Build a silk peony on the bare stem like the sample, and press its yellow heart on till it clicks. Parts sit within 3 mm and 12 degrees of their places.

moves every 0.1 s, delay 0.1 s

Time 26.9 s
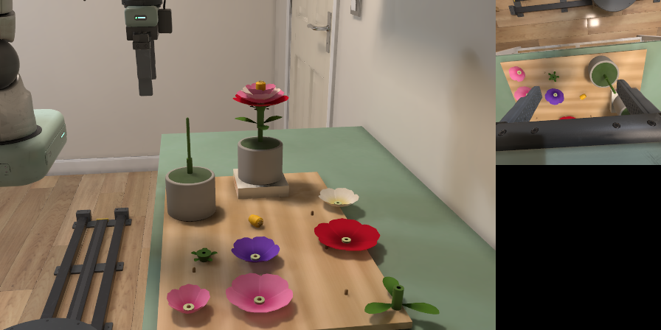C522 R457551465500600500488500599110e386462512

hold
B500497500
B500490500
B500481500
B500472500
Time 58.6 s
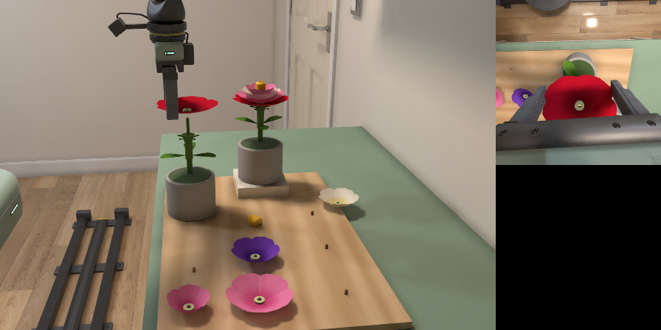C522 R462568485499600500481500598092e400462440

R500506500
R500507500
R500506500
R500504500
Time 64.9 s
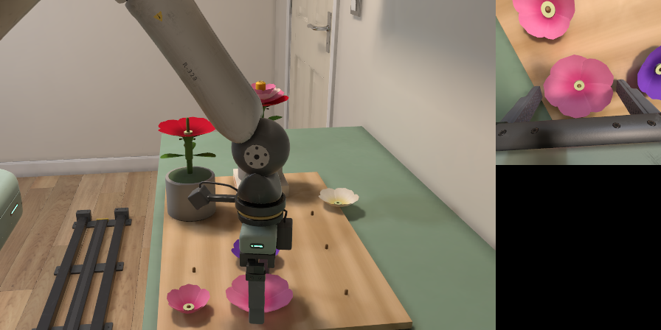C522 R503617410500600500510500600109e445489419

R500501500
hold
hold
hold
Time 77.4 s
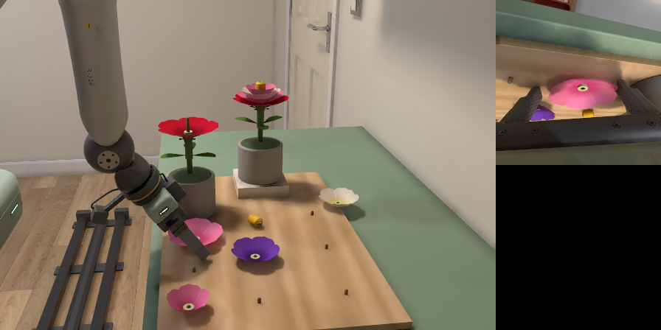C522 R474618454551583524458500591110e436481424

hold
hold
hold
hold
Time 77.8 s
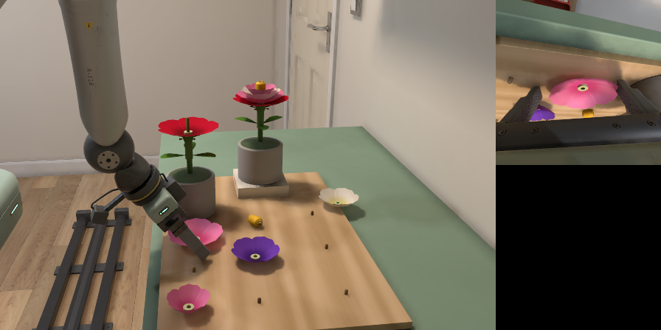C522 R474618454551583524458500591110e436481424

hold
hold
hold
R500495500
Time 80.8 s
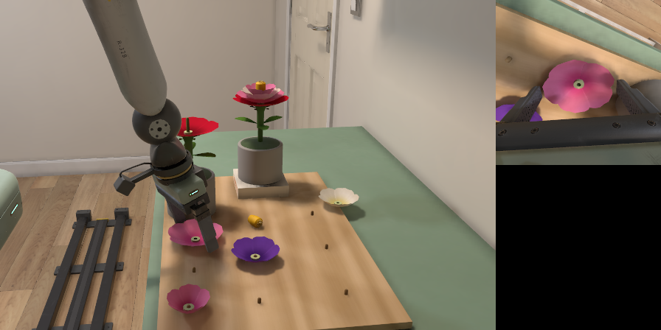C522 R475617456522597515444500583110e431477431

hold
R500501500
hold
hold
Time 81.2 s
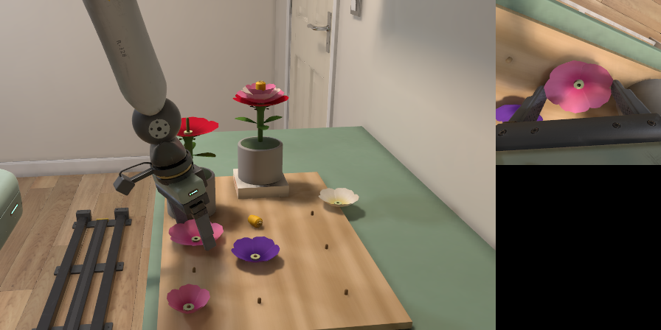C522 R475617456522597515444500583093e431477432

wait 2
R500500500
hold
R500497500
R500494500
R500486500
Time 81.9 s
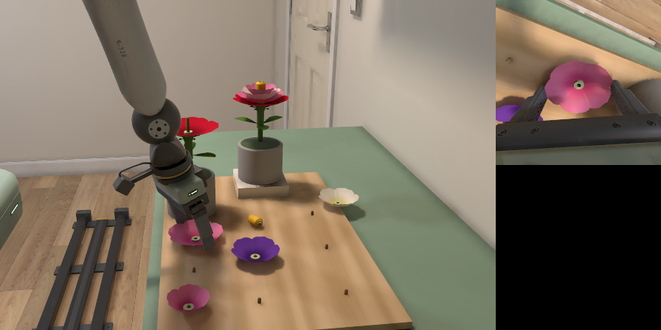C522 R475617456522597515444500583092e431477431

R500478499
R500471497500501500500
R501469497500502500500
R501475497500502500500
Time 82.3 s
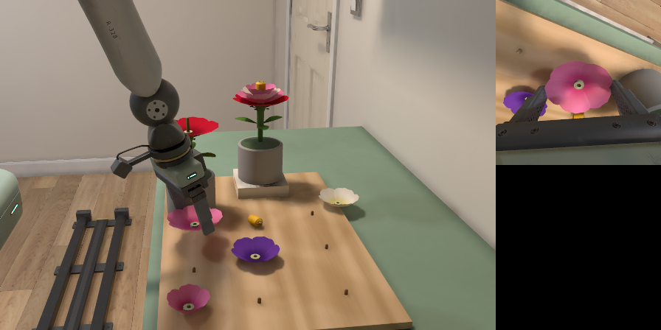C522 R475606455522597514445500584092e420469429

R501483497500502500500
R501492498
hold
hold
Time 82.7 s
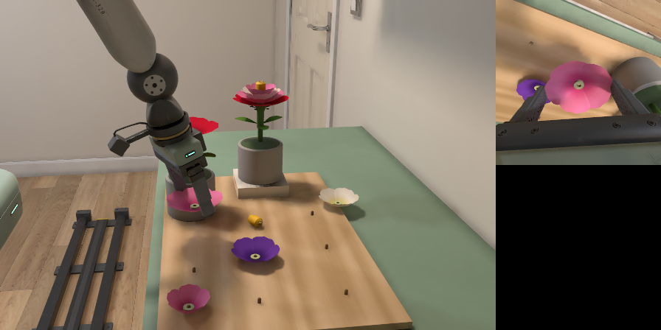C522 R475600454522596514447500585092e416467428

hold
hold
R497493499500501500500
R493483499500503500500
R487469498500505500500
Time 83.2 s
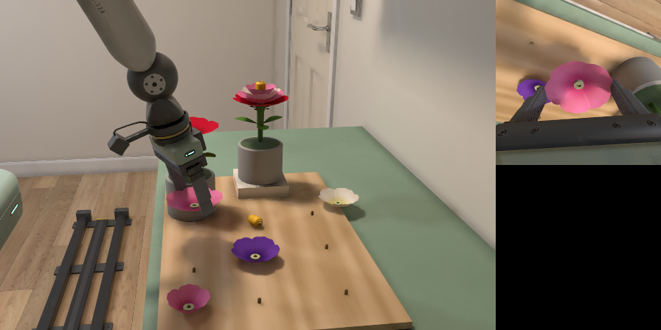C522 R475599454522597514448500585092e415467428

R483459497500507501500
R481453497500508501500
R482453500500508500500
R487460511500508500500
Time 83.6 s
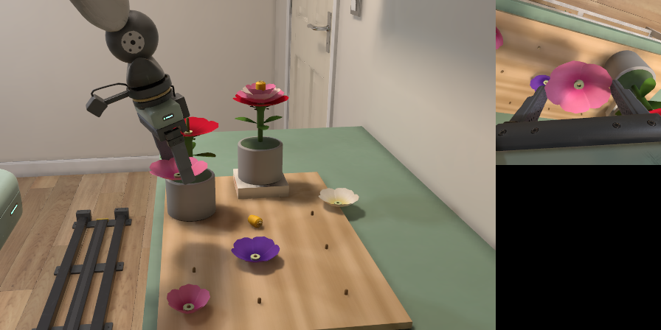C522 R468582453523597512456500590092e395460427

R495468524500509501500
R504478538500509501500
R508484547500508500500
R510488550500508500500
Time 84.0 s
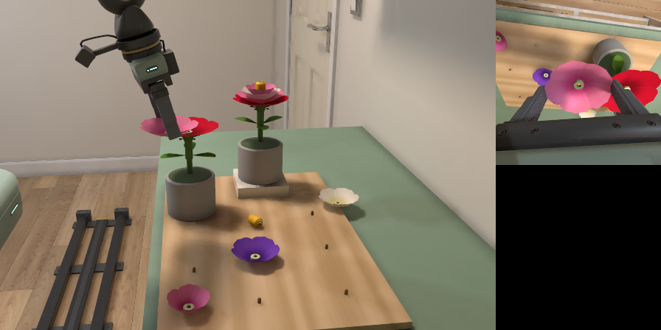C522 R466566465524597508470500595092e385458429

R509490548500508500500
R507498539501506500500
R505505527501504500500
R503508514
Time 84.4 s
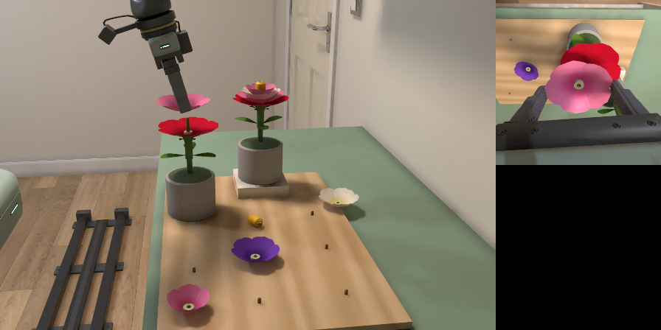C522 R469563483525597505479500598092e392459433

R501508505
R500506500
hold
hold
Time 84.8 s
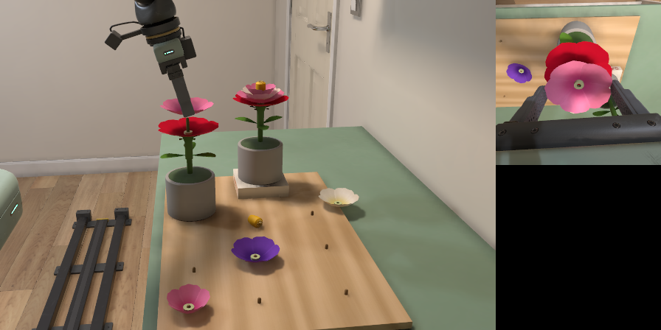C522 R470566486525597505481499598092e396461435

hold
R500501500
R500502500
R500504500
R500506499
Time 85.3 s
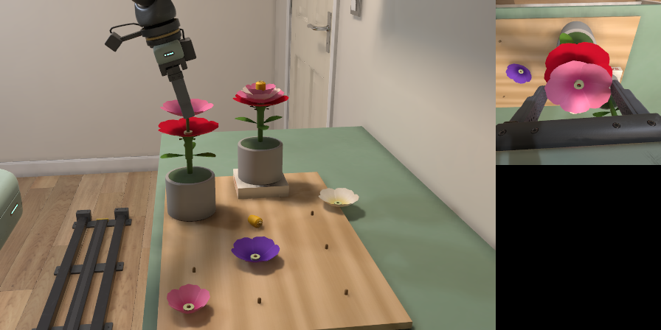C522 R470567486525597506481499598092e397461435

R500505499
R500503500
hold
hold
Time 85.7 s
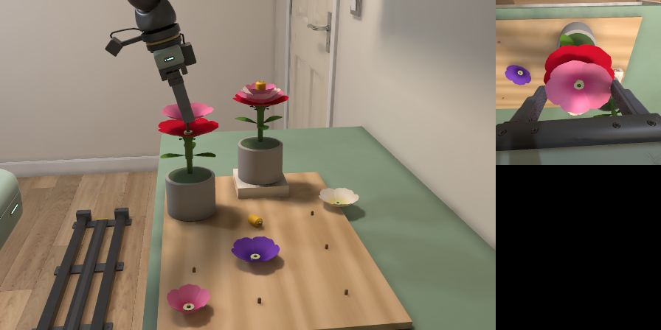C522 R470569486525597506481499598092e397461436

hold
R500502500
R500504500
R500508500
R500510500
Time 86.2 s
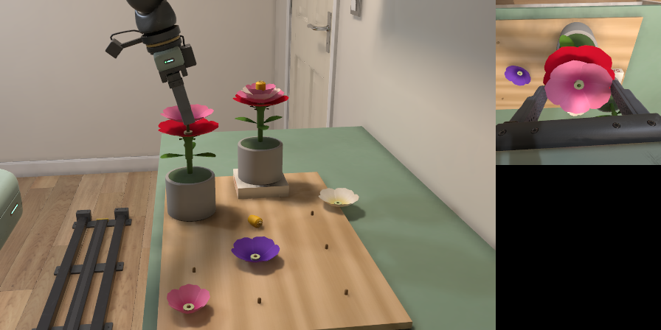C522 R470570486525597506481499598092e398461436

R500509500
R500506500
hold
hold
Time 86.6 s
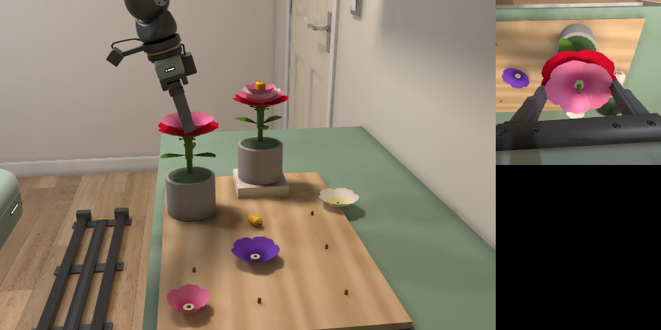C522 R470574486525597506481499598092e400462437

hold
R500500500500501500516
hold
hold
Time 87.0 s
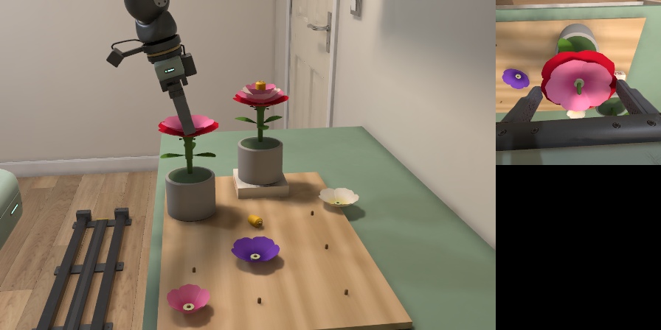C522 R470574486525597505482499598108e400462437

hold
R500497500
R500493499
R505489497
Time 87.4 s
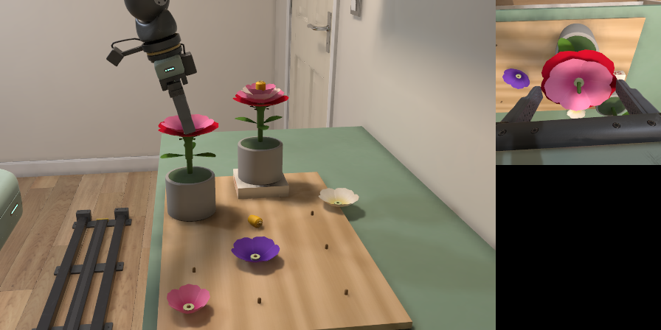C522 R470572486525597505482499598108e399462436

R513486492
R523488486500501501500
R534493480500502501500
R541498476500502501500
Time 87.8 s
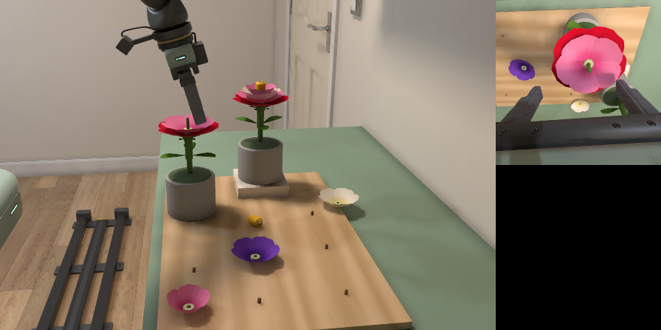C522 R480567480524597505483499599108e402462435

R543500474500502501500
R544500473499502501500
R545500473499502501500
R542503478500502501486
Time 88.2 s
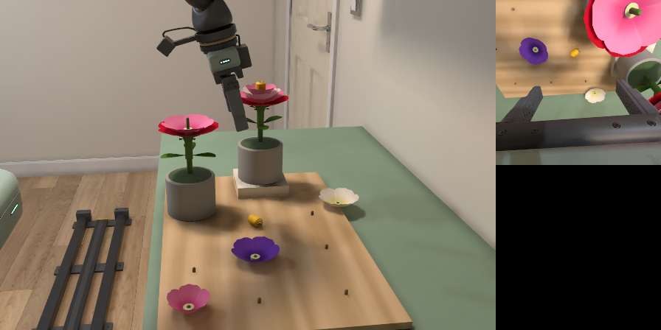C522 R497567470523597504486500599108e411465433

R540509486
R537517498500502500500
R533525511499502501500
R530530521499502501500
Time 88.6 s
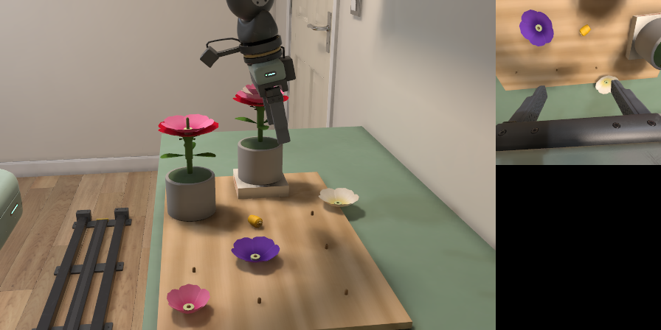C522 R514573466521598503489499599094e425473433

R529533525500502500500
R529534525500502500500
R529534526500502501500
R528535526500502501500
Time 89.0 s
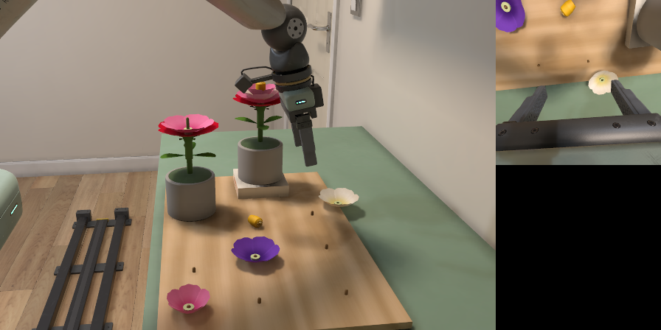C522 R527587477519598502492500600094e440487441

R528534525500502500500
R528533525500502500500
R527531524500502500500
R521526519
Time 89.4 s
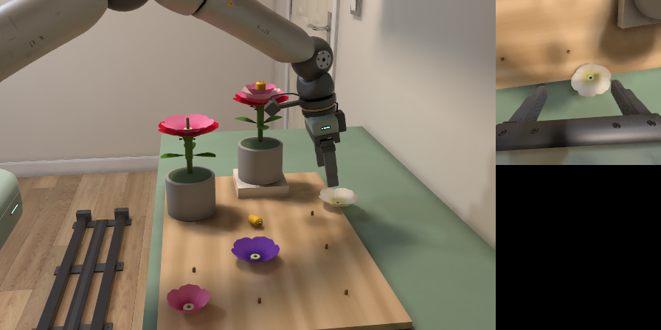C522 R539602488518598501495500600094e453506450

R514518513500501500500
R508509507
R504503503
hold
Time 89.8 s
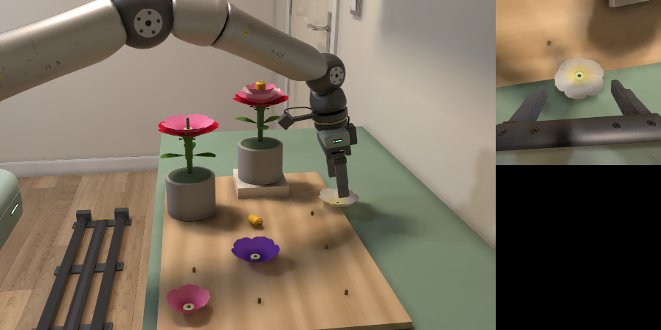C522 R545609493517598500496500600094e458521455

hold
hold
R500504500
R500509500
R501514501500501500500
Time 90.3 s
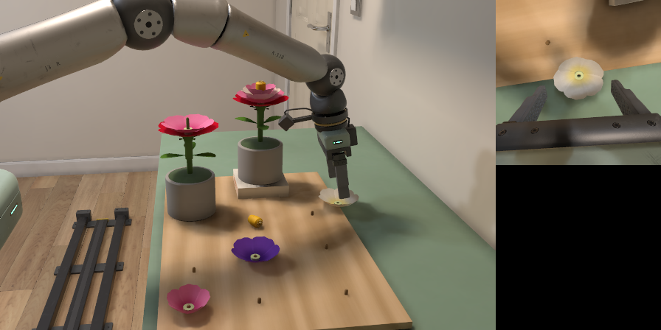C522 R545611493518598501496500600094e458522455

R501516501
R501513500
R500507500
R500503500
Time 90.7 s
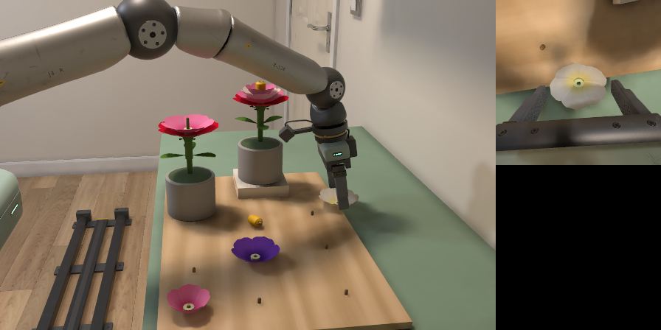C522 R545616493518598500497500600094e459525456

hold
hold
R500500500500500500482
hold
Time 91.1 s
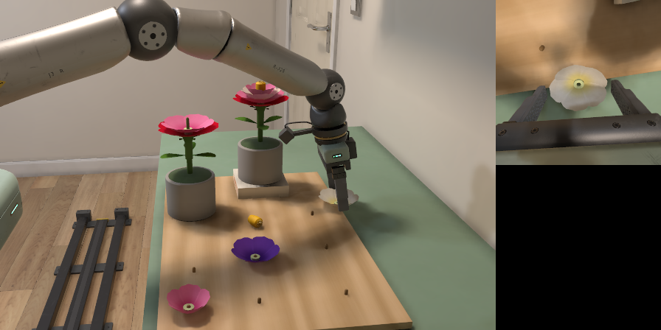C522 R545617493518598500497500600094e459526456

hold
hold
hold
hold
hold
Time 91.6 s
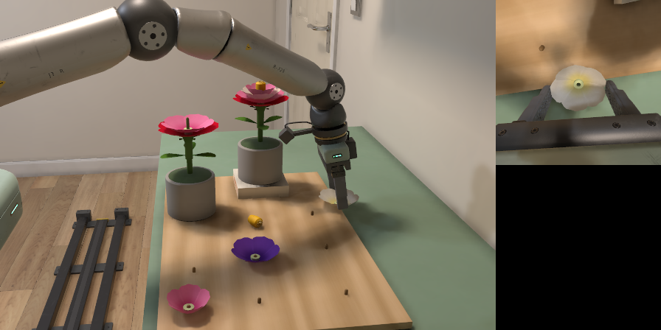C522 R545617493518598500497500600077e459526456

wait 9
R500498500
R500494500
R499485499
R498477499
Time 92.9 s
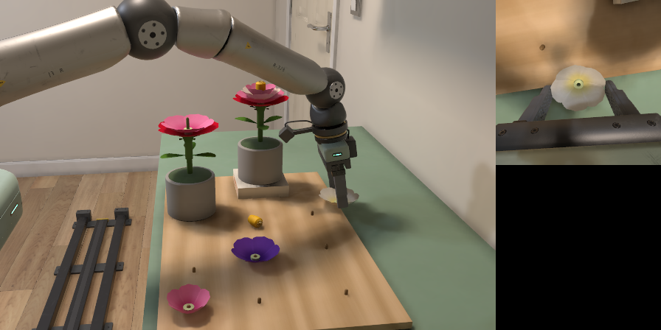C522 R545615493518598500497500600076e458523456

R495471497
R492469495e493474489
R491475494500499500500e494477489
R493484494e494483494
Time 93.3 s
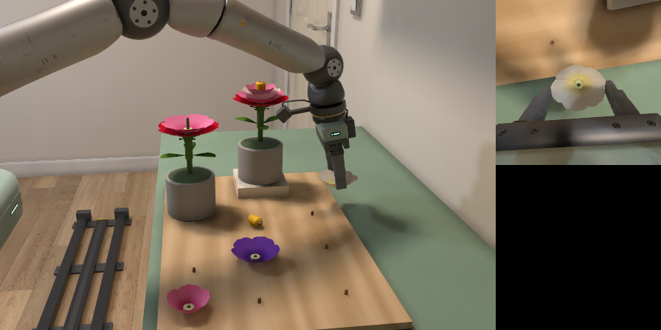C522 R543602491518598501497500600076e455513452

R496493498
hold
hold
hold
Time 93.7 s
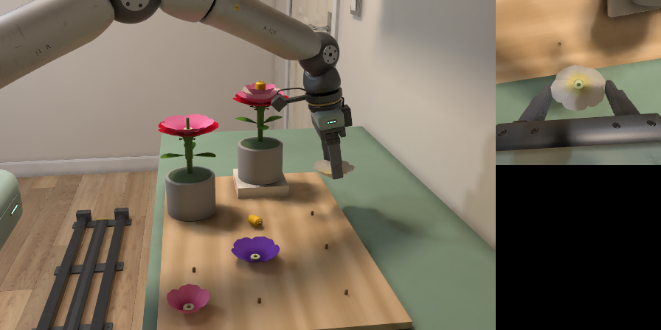C522 R541599490518598501496500600076e454511452

R499499499
R496494497
R491486494500499500500
R484475489500498500500
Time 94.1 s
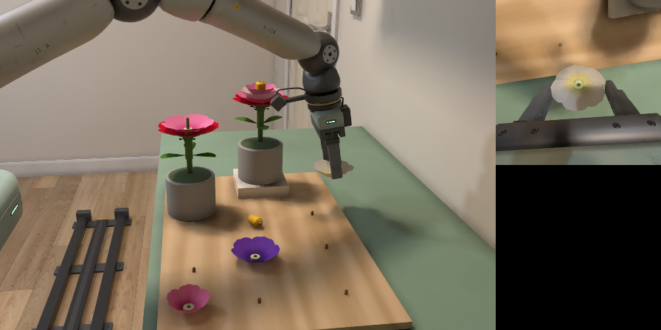C522 R540598490518598501496500600076e454510451

R477466485500498500500
R473460482501498500500
R471459482500497501500
R470461484500497501500
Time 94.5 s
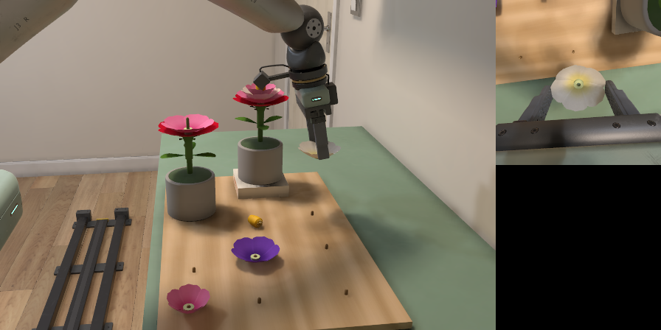C522 R530582482518598502492499600076e442489443

R467465487500498501500
R460473494500498501500
R455481502500497500500
R451487507500497500500
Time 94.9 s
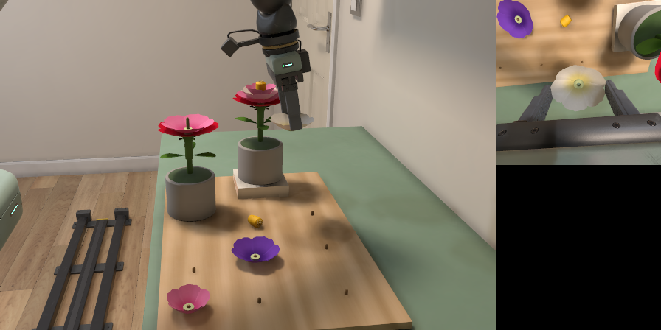C522 R513569478518598503488499599076e426475438

R448490509500498501500
R447491510500498501500
R448491511500497501500
R449491510
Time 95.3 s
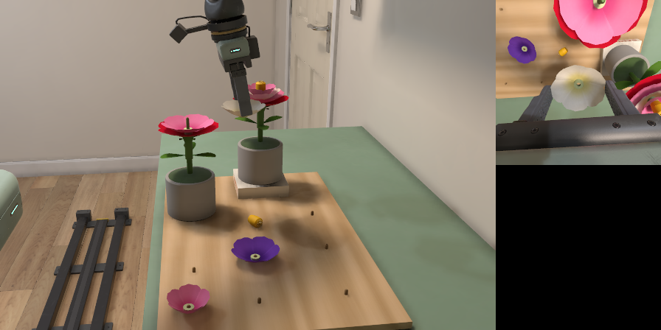C522 R490564482518598504485499599076e409465437

R452494509500498500500
R462500508500498500500
R475507505
R488510503
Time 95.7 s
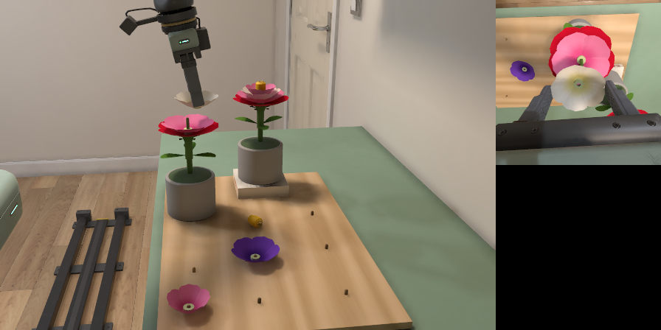C522 R473562486518598504482499598076e399462435

R496509501
hold
hold
R500500500
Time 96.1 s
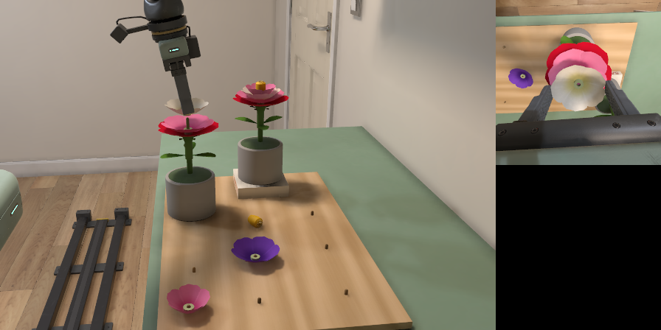C522 R470566486517598504482499598076e399461436

hold
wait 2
R500501500
R500503500
R500505500
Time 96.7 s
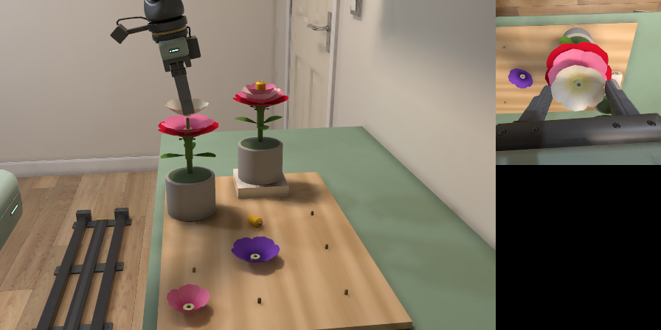C522 R470566486517598504482499598076e399462436

R500506500
R500504500
R500503500
hold
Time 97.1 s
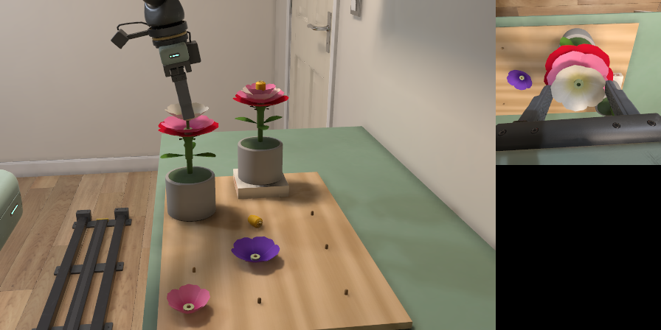C522 R470568486517598504482499598076e400462436

hold
hold
R500501500
R500503500
R500506500
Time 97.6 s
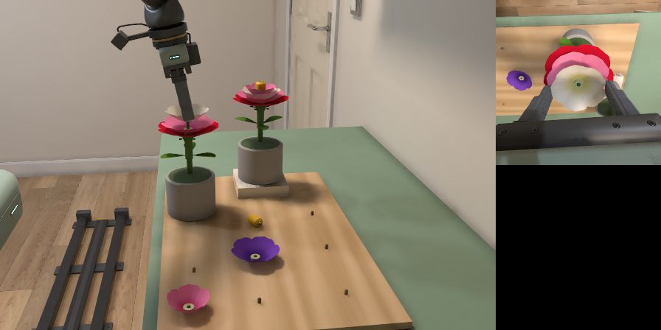C522 R470569486517598504482499598076e400462436

R500507500
R500506500
R500504500
R500502500
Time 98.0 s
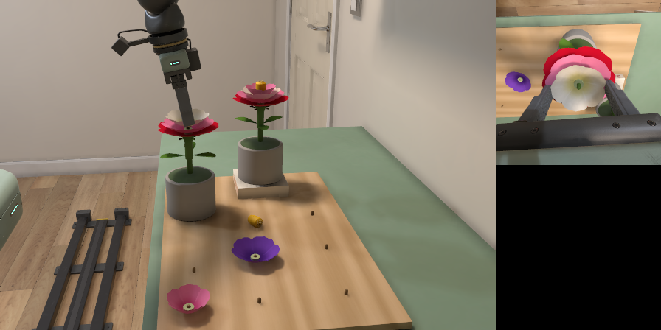C522 R470572486517598504482499598076e402463437

hold
hold
R500500500500499500515
hold
hold
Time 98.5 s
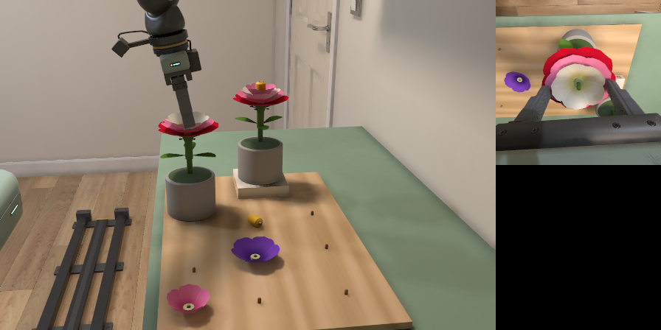C522 R470572486517598504481499598091e402463437

hold
R500498500
R500493499
R501489494500501501500
R501486484
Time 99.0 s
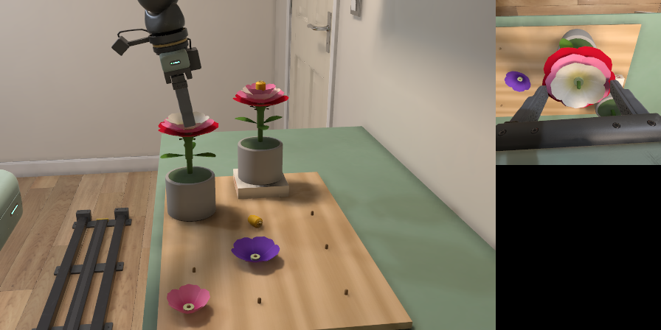C522 R470570486517598504481499598091e401462437

R503488472500502501500
R503493460500503502500
R505498453500503503500
R505500449499503503500
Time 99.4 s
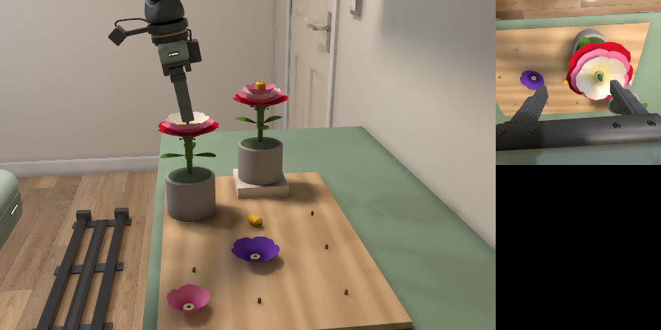C522 R471566472515599504485498599091e395460431

R504502449499503503500
R504505450499503502500
R504512454499503502484
R504520458499503503500
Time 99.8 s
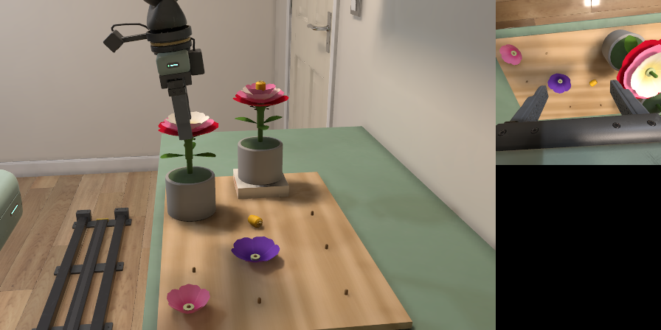C522 R473567450511599502489499599086e394460427

R504529461500503503500
R503535463500503503500
R503537465499503502500
R504538466499503502500
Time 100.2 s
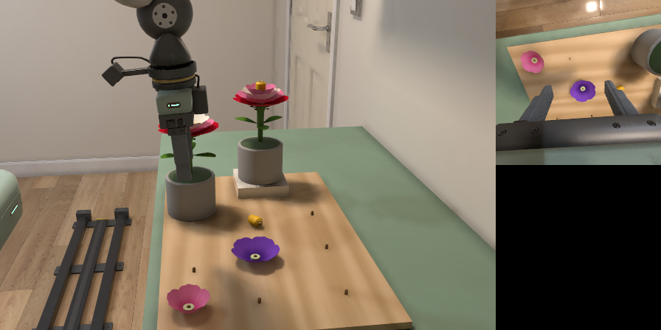C522 R474578434507600502493498600075e402462425

R503538465499503502500
R503538465499503502500e532515483
R503536466499503503500
R503534467500503503500
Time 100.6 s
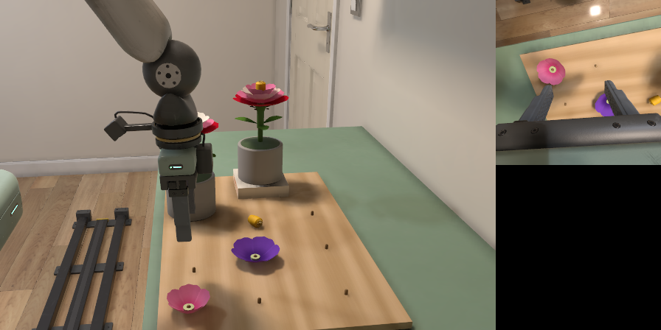C522 R476596419503600500498500600075e416467419

R502528474500503502500
R501519482
R501510490
R500504496
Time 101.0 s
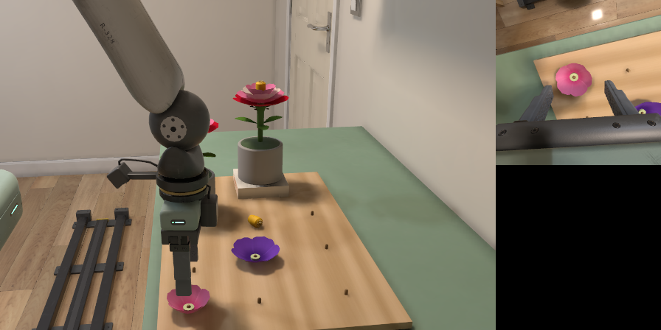C522 R477608407500600500502500600075e427475412

hold
hold
hold
R500504500
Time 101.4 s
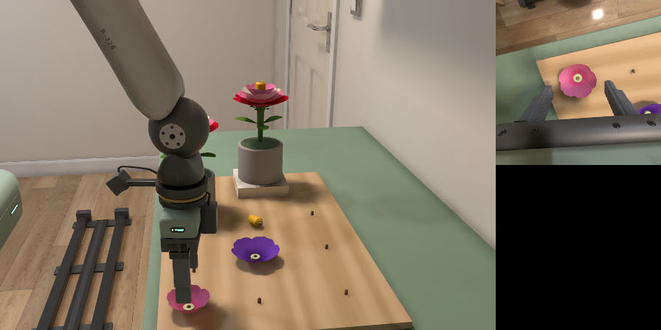C522 R477609407500600500501500600075e427475412

R500509500
R500513500
R500515500
R501513500
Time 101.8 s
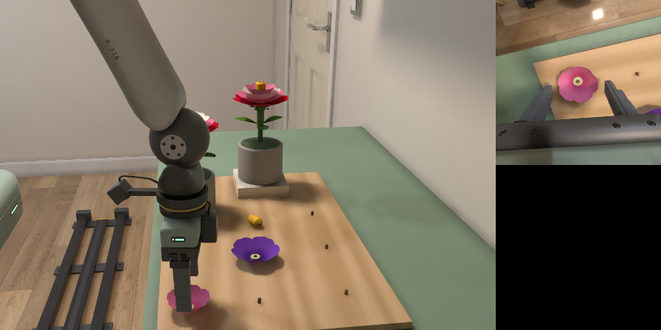C522 R477614407500600500501500600075e431478411

R501508500
hold
R500501500
R500500500500500500482
